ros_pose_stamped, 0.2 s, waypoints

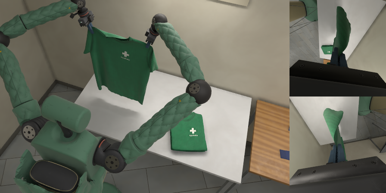R 778 -167 1568, 0 31 -95, -100 0 0, 3. L 777 223 1569, 0 -30 -95, 100 0 0, 3. Base. Camera -357 -524 2609, 57 18 -80, 34 -94 2
right_pose: {position: {x: 0.7776, y: -0.1673, z: 1.5684}, orientation: {x: -0.700, y: 0.697, z: 0.111, w: 0.111}}
right_gripper: {position: 0.0025}
left_pose: {position: {x: 0.7766, y: 0.2232, z: 1.5691}, orientation: {x: 0.698, y: 0.699, z: -0.109, w: 0.108}}
left_gripper: {position: 0.0027}
base: {forward: 0.0000, left: 0.0000, turn_left: 0.000}

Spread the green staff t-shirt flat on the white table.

right_pose: {position: {x: 0.7771, y: -0.1675, z: 1.5690}, orientation: {x: -0.700, y: 0.697, z: 0.110, w: 0.111}}
right_gripper: {position: 0.0000}
left_pose: {position: {x: 0.7762, y: 0.2234, z: 1.5697}, orientation: {x: 0.698, y: 0.699, z: -0.109, w: 0.109}}
left_gripper: {position: 0.0013}
base: {forward: 0.0001, left: 0.0000, turn_left: 0.000}
